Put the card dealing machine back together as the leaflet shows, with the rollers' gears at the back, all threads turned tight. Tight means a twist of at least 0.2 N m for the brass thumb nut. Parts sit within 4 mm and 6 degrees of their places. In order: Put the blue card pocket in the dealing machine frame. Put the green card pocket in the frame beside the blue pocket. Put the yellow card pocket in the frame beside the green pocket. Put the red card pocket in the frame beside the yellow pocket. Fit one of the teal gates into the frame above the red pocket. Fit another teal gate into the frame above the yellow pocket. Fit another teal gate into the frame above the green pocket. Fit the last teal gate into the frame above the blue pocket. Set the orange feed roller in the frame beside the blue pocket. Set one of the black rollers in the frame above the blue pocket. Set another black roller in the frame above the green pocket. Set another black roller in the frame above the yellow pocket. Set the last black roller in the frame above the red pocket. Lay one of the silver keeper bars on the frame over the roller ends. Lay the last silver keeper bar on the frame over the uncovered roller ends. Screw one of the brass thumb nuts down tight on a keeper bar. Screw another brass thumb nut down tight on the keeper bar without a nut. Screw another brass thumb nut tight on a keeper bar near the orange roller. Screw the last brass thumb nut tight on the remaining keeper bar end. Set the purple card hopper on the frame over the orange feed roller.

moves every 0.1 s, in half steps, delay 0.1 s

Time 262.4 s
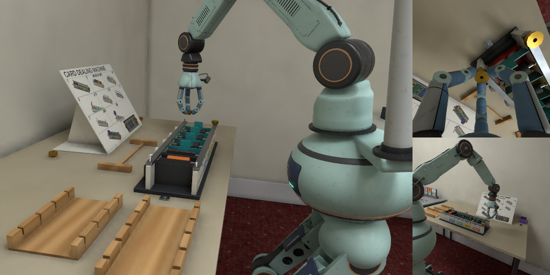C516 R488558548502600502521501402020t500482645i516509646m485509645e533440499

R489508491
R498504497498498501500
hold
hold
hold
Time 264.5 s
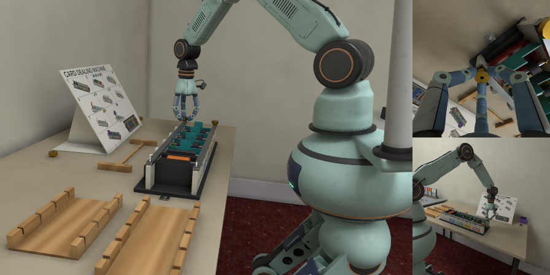C516 R484564545501600501522501402020t500483645i516509646m485510645e530443499

R500502500498550501500
R500502500498576501500
R500502500500600500500
R500502500500610500500
R500502500498612501500
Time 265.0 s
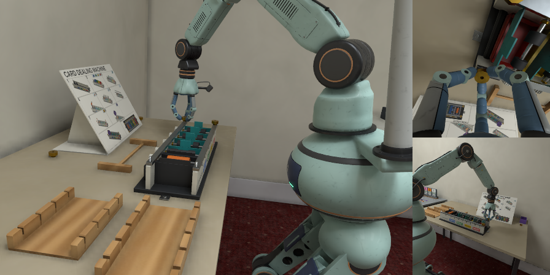C516 R484564545500600501458501409020t500483645i516509646m485510645e530443499

R500502500498612501500
R499502498500612500500t501512495i481491490
R499502498500612500500
R499502498500612500500
R499502498499610503500
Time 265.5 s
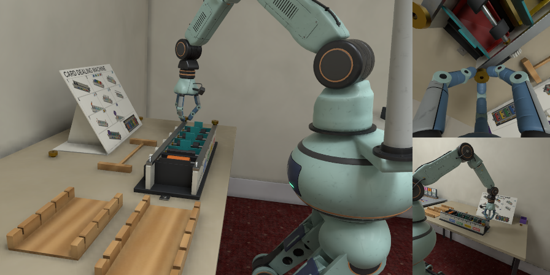C516 R484564545500600500402500481020t500482646i516509646m485509645e530443499

R497502499499612503500t501511495i482492491
R497502499500614500500t501511495m515493492
R497502499500612500500t501511495i483492491
R497502499501610502500t501511495m515494493
R497502499499612503500
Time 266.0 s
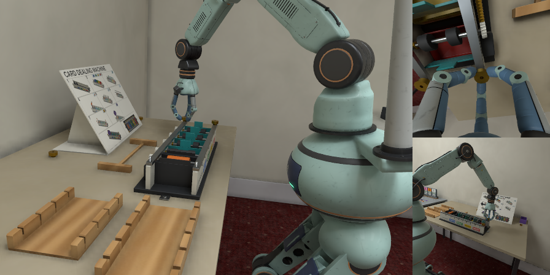C516 R485565545500600500442500581020t500482646i516509646m485509645e530443499

R497502502498614501500
R497502502500612500500
R497502502501612502500
R497502502501612502500
R497502502501612502500
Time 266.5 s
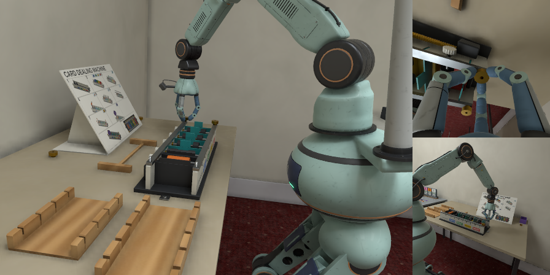C516 R484565545500600500542500591020t500482646i516509646m485509646e530443499

R497502502500610500500
R499502503500614500500
R499502503501612502500t501510495
R499502503501612502500
R499502503500610500500
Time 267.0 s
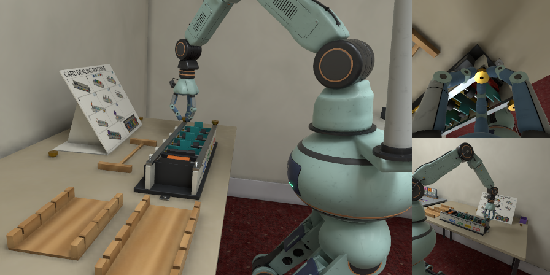C516 R484565545500600500599500510020t500482645i516510646m485510646e530443499

R499502503500588500500
R501502502500562500500
R501502502500532500500t501511495i482491490m516493491
R501502502500512500500
hold
